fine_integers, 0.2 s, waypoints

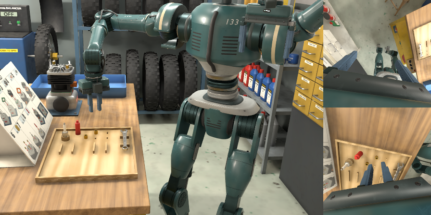R 318 -400 119, 0 1 -100, -89 46 0, 24. L 346 233 440, 0 0 -100, 0 -100 0, 110. Base. Camera 1278 451 617, -81 -46 -36, -51 86 3
31830,-40001,11875,-16378,26776,116,2401,34561,23314,43978,-31414,1,3,11000,0,0,0

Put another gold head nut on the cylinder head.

32072,-39242,10175,-17264,26130,193,2401,34540,23301,43958,-31416,0,2,11000,4,3,4
